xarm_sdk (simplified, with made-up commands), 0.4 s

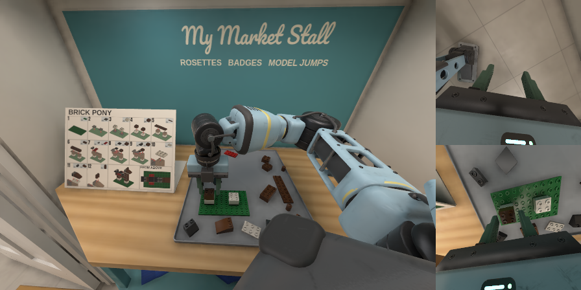R 441 -272 925, 0 0 -100, -72 -69 0, 42. L -33 293 260, -32 0 -95, 1 100 0, 60. Base. Head -45 31. Camera 194 -64 1286, 61 -61 -52, -71 -71 0
right.set_servo_cartesian([440.6, -272.2, 925.1, 179.9, 0.0, -46.3])
right.set_gripper_position(328)
left.set_servo_cartesian([-33.3, 293.4, 260.3, -179.7, -18.5, 179.6])
left.set_gripper_position(466)
base.move(0.0, 0.0, 0.0)
head.move(-44.9, 31.0)

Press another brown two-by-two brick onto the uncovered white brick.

right.set_servo_cartesian([437.6, -344.9, 953.0, 180.0, -0.4, -53.8])
right.set_gripper_position(351)
left.set_servo_cartesian([-33.4, 293.4, 260.3, -179.7, -18.5, 179.6])
base.move(0.1, 0.1, 0.0)
